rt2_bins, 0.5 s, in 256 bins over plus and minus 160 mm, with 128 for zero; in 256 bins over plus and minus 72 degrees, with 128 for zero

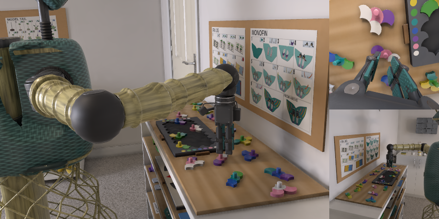R 647 -404 64, 0 0 -100, 44 90 0, 30. Base. Camera 330 -1420 479, 12 96 -26, 99 -13 -5

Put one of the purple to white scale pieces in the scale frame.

0 128 128 120 128 128 128 187 128 128 128
